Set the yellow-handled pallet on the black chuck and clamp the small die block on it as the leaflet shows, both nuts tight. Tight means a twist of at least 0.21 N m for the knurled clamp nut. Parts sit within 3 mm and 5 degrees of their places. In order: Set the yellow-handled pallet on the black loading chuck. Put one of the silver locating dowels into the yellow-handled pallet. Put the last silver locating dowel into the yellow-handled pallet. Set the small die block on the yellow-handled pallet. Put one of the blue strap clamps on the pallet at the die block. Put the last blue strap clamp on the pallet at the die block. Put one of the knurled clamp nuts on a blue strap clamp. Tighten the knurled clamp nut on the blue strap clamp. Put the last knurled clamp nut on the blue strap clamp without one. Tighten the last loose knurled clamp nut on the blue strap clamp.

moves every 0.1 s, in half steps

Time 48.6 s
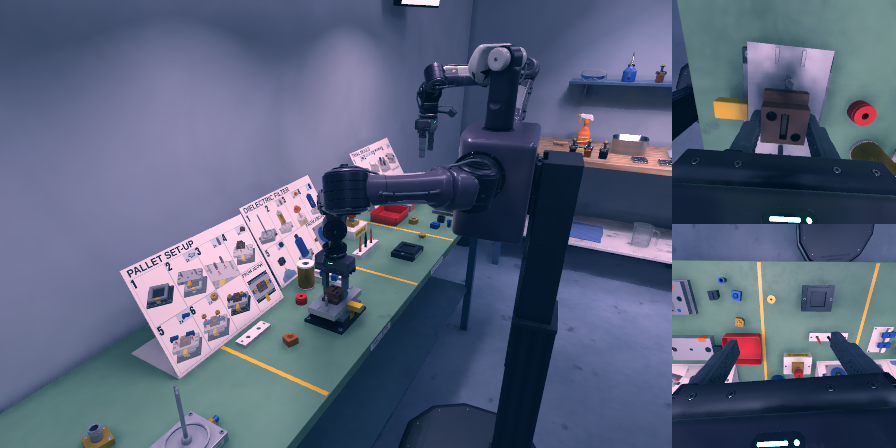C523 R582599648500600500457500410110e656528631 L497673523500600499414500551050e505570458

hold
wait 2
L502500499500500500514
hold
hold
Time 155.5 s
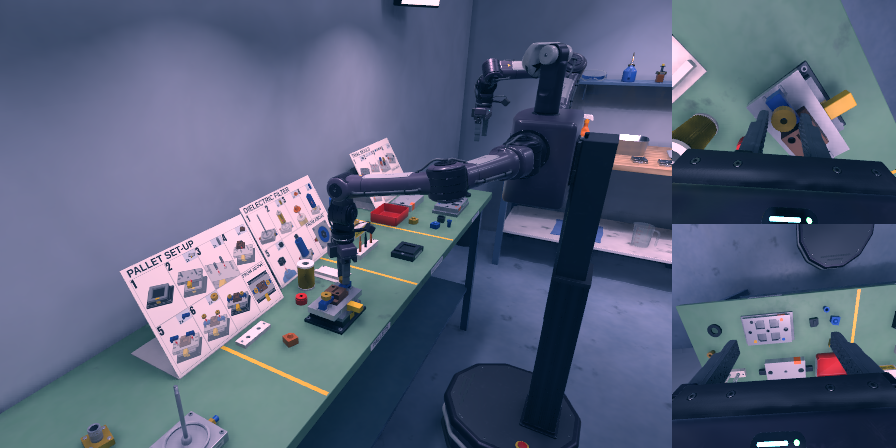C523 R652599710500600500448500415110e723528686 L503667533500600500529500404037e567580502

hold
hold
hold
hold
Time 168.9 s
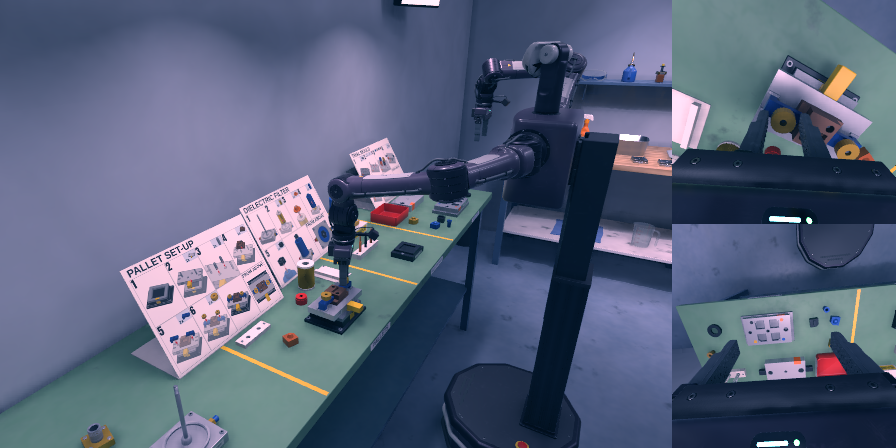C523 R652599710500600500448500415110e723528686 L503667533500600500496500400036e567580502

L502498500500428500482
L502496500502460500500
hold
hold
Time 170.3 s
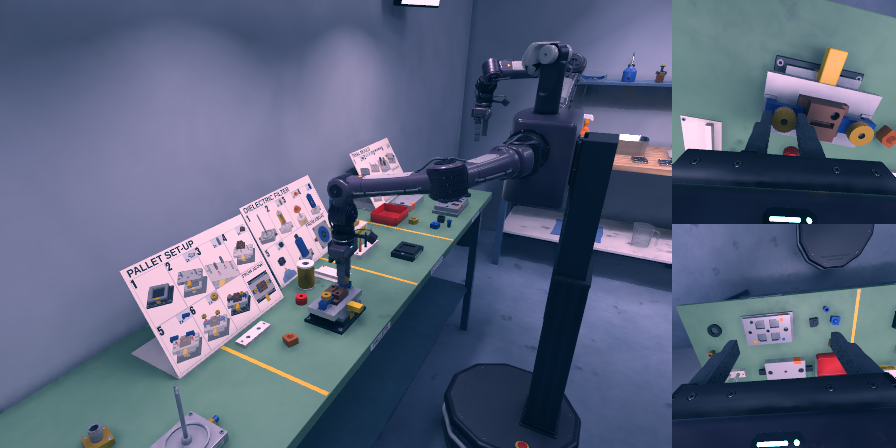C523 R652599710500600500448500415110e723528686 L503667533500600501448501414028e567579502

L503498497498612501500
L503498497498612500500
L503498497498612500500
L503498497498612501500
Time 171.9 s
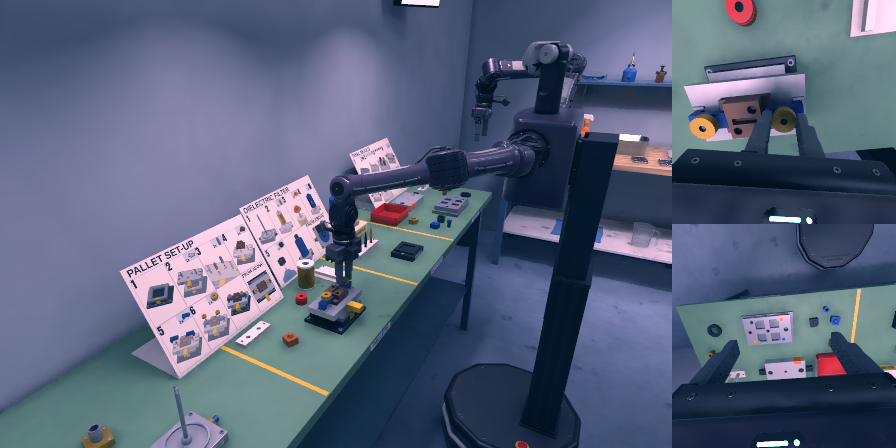C523 R652599710500600500448500415110e723528686 L503667533500600500576500566028e566573503

L502500499498612500500e496484507
L502500499500610500500
L502500499500594500500
L502500499500572500514
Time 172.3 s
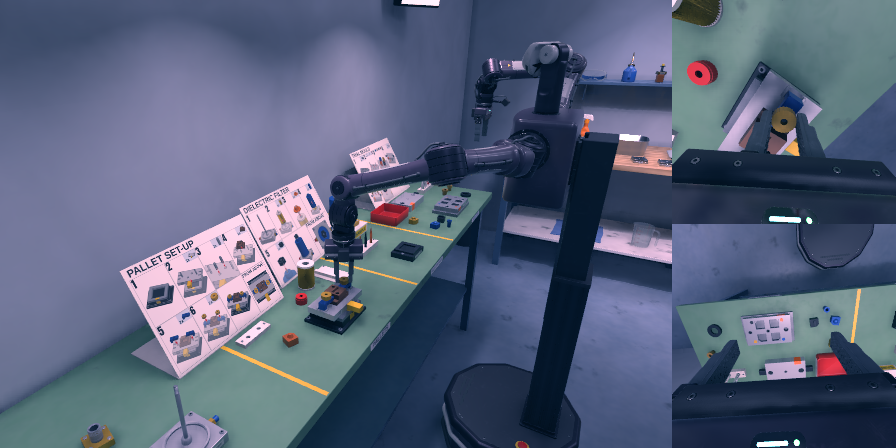C523 R652599710500600500448500415110e723528686 L503667533500600500600500491028e566570504

L502500499500540500508
hold
hold
L502496500500494502500
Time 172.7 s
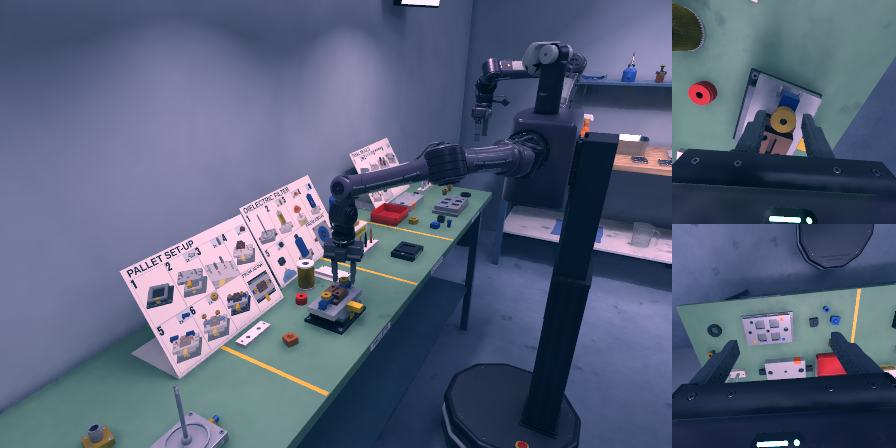C523 R652599710500600500448500415110e723528686 L503668533501600500596500473042e566570504

L502496500500470502500
L504498501500442500500
L504498501500416500500
L502498500500398500500
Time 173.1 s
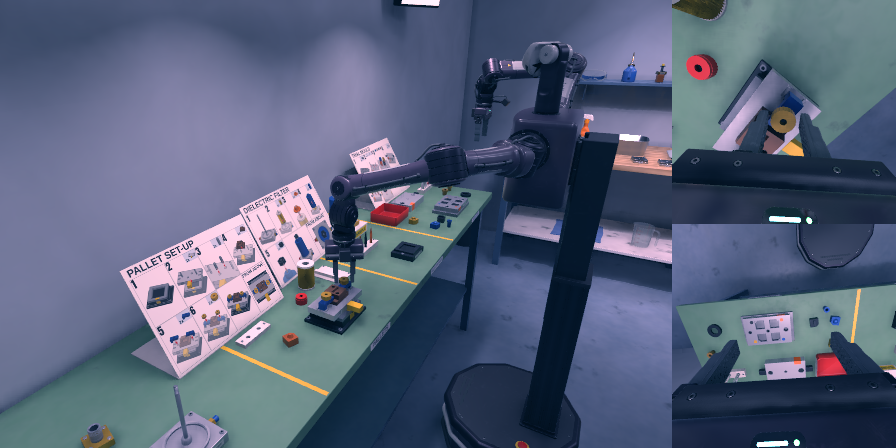C523 R652599710500600500448500415110e723528686 L503668533500600500599500514036e566571504

L502498499502390500500
L502498499502388500500e500502500
L502498499500388500500
L501496502500388500500
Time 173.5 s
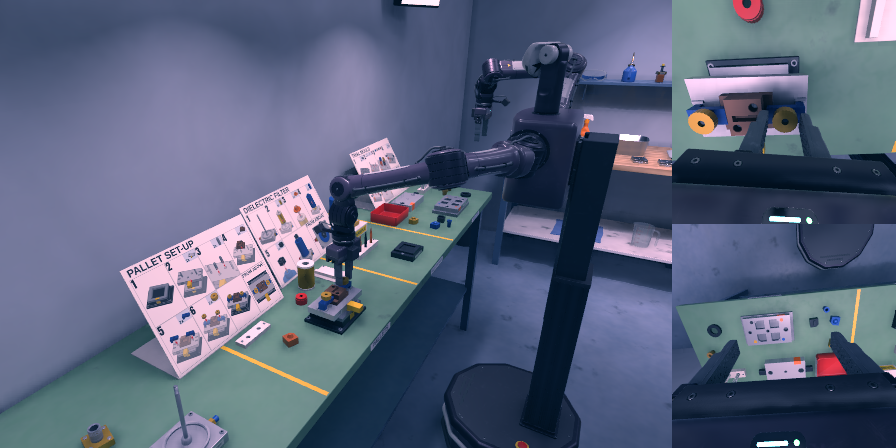C523 R652599710500600500448500415110e723528686 L503668533500600500563500578036e566573503

L504500501500388500500
L502498499500388502500
L502498499500388500500
L502498500500388500500
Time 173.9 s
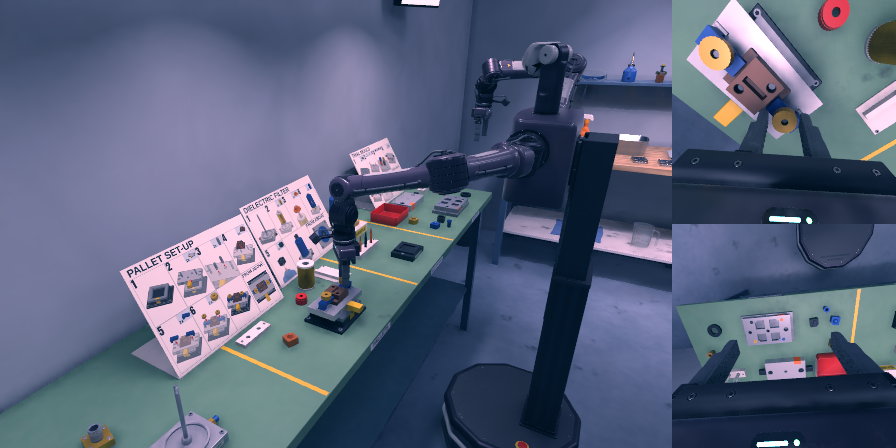C523 R652599710500600500448500415110e723528686 L503668533500600500470500596036e567575503

L502498500500388500500e497502505
L504498499500388500500
L504498501500388500500
L504498499500388500500
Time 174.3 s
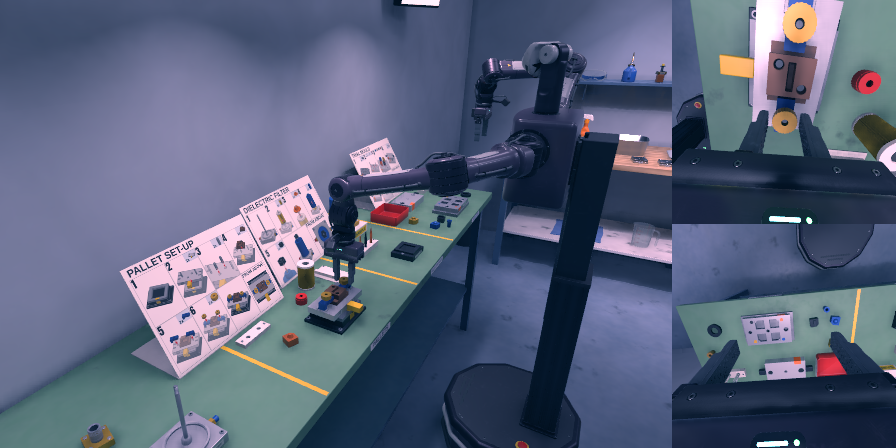C523 R652599710500600500448500415110e723528686 L503668533500600500408500539036e567576502

L502498500500388500500
L502498500500388500500
L502498500500390500500e497500505
L502498499500388502500
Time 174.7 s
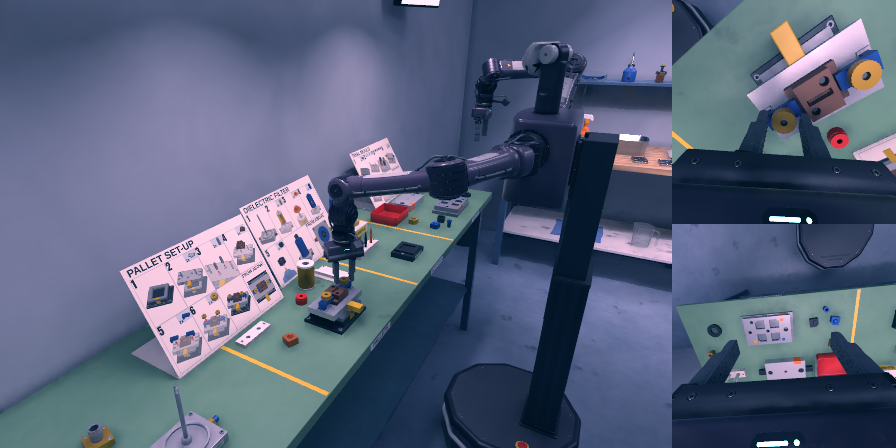C523 R652599710500600500448500415110e723528686 L503668533501600500410500456036e567578502

L502498500500388502500
L504500499502388500500
L502498500502388500500
L502498500500392500500
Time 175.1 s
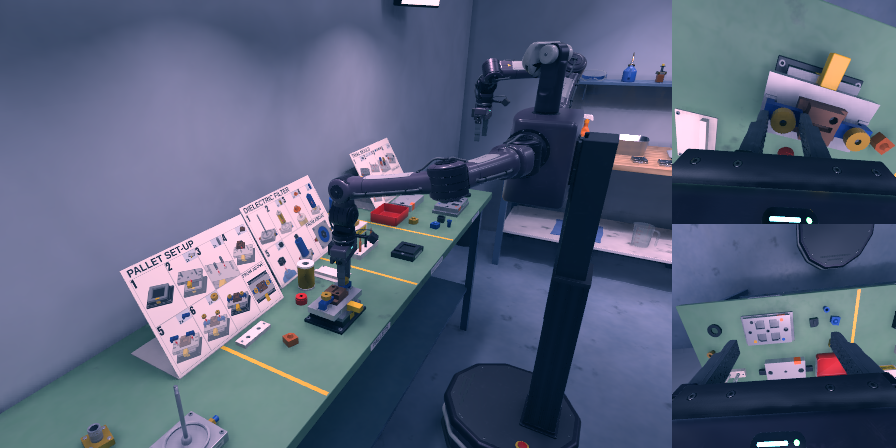C523 R652599710500600500448500415110e723528686 L503668533500600500476500403036e567579502

L502498500500408500500
L502498500500430500475
L502498500500460500500
L504498499
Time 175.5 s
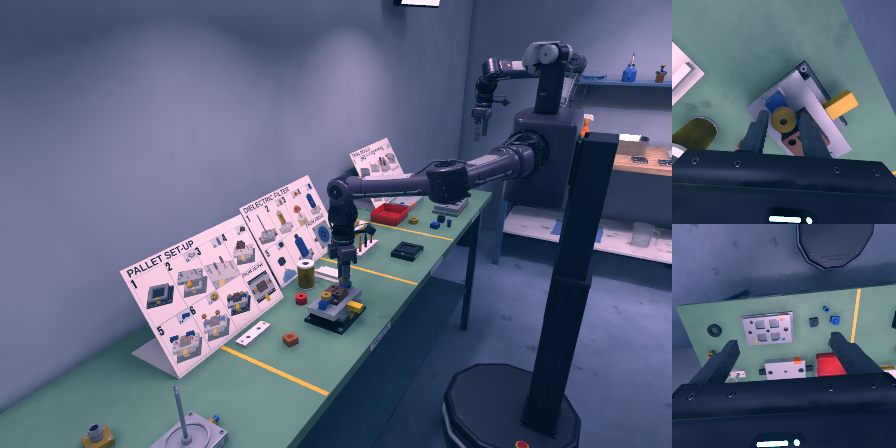C523 R652599710500600500448500415110e723528686 L503668533500600500529500404036e567581502

hold
hold
hold
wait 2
L504496499500526500500e499492504
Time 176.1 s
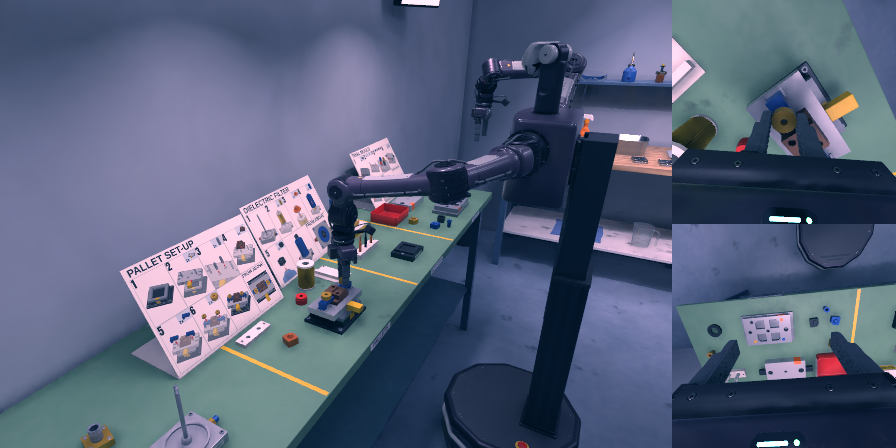C523 R652599710500600500448500415110e723528686 L503668533500600500529500404029e567581502

L504496499500556500500
L504496499500580500500
L504496499500596500500
L505496497500604500500
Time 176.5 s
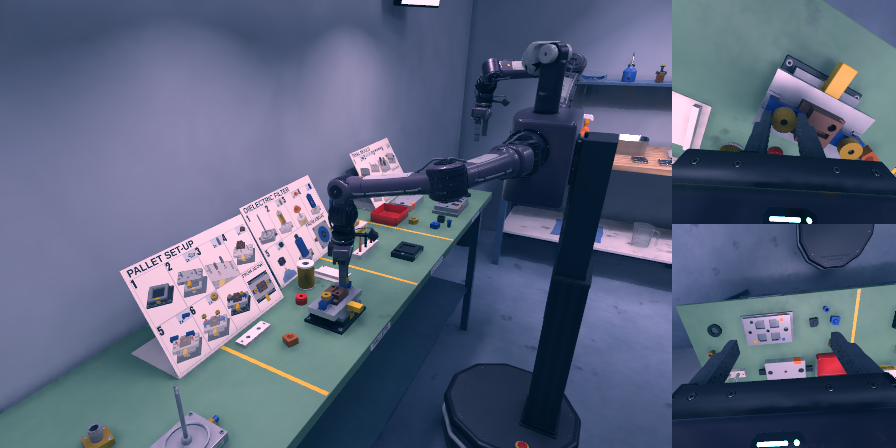C523 R652599710500600500448500415110e723528686 L503668533500600500474500404029e567579502

L505496497500606500500
L505496497500604500500e493490504
L505496497500604500500
L505498497498604500500
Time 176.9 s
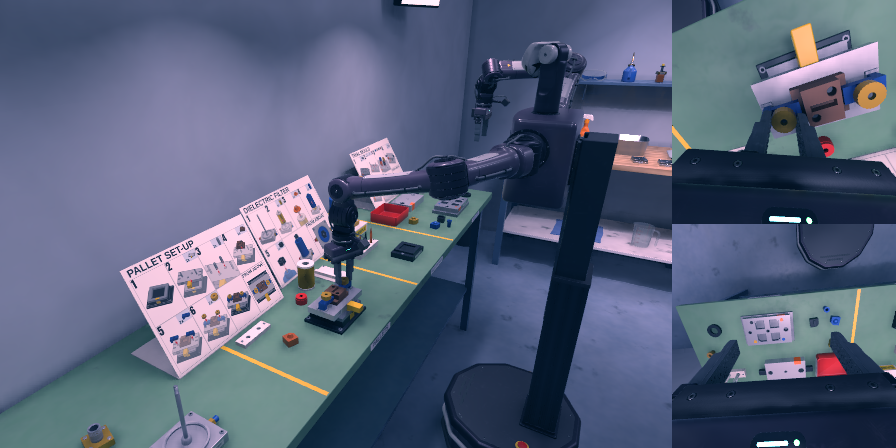C523 R652599710500600500448500415110e723528686 L503668533500600500412500452029e567578502

L505498497498604500500
L503498497498604500500
L503498497498606500500e494490509
L503498497500606500500
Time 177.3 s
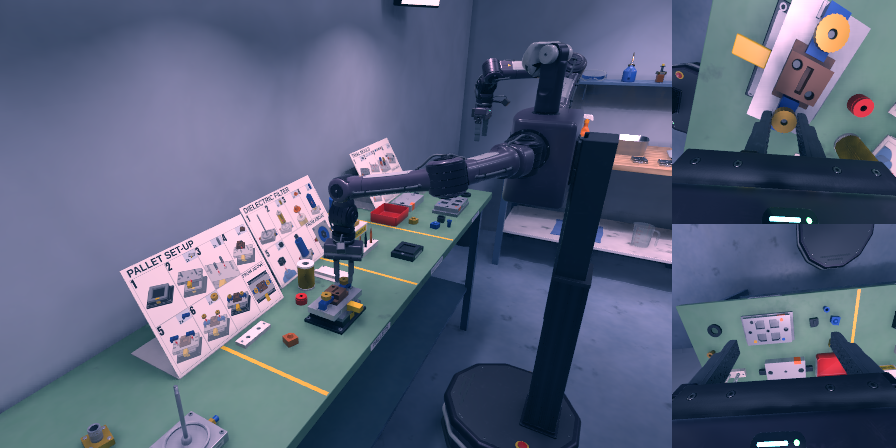C523 R652599710500600500448500415110e723528686 L503668533500600500404500529029e567577502

L503498497500604500500
L503498497498604501500
L503498497498604501500
L503498497500604500500e496488507
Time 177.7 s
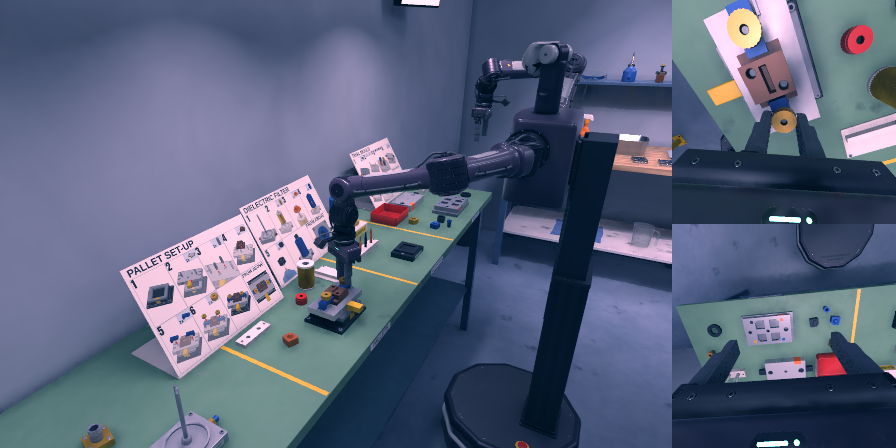C523 R652599710500600500448500415110e723528686 L503668533500600500455500589029e567576502

L503498497500604500500
L502498499498604500500
L502498499498600500500
L502498499500586500500
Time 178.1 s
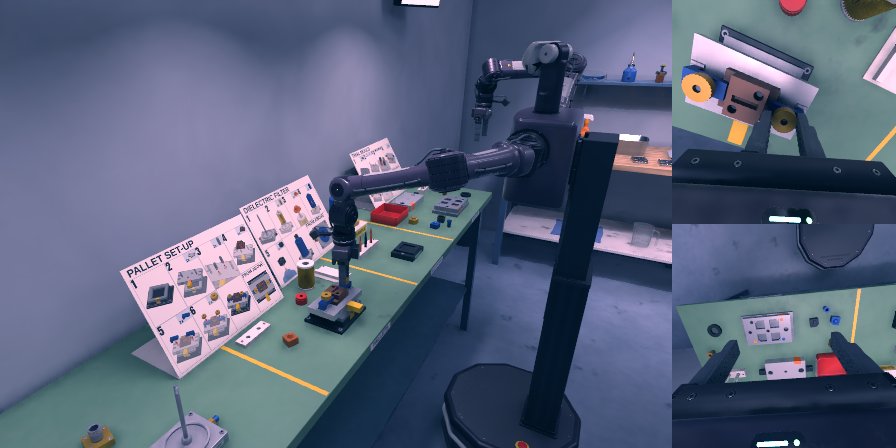C523 R652599710500600500448500415110e723528686 L503668533500600500532500595029e567574503

L502498499500568500500
L502498499500558500500
L502498499500554502500
L502498499500554502500
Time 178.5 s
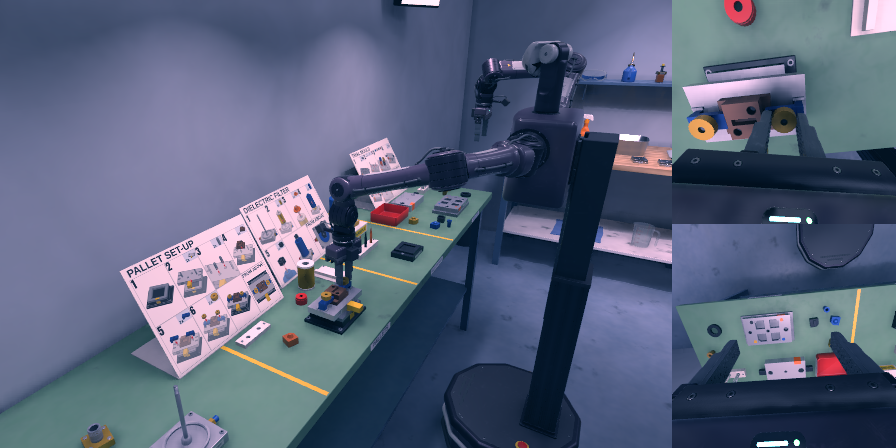C523 R652599710500600500448500415110e723528686 L503668533500600501572500569029e567573503

L502498499498552500500e496488507
L502498499498552500500
L502496499500554500500
L502498500500554500500
